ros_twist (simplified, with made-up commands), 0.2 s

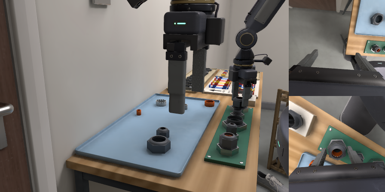R 304 -188 871, 0 -1 -100, -57 82 -1, 61. L 341 413 1050, 0 0 -100, 0 -100 0, 110. Base. Camera 240 806 1164, 39 -88 -28, -91 -41 -1

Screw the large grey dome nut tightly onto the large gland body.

right_twist: {linear: {x: -0.002, y: 0.001, z: 0.002}, angular: {x: 0.00, y: 0.01, z: 1.95}}
right_gripper: {position: 0.061}
left_twist: {linear: {x: 0.000, y: 0.000, z: 0.000}, angular: {x: 0.00, y: 0.00, z: 0.00}}
left_gripper: {position: 0.110}
cmd_vel: {linear: {x: 0.000, y: 0.000}, angular: {z: 0.00}}
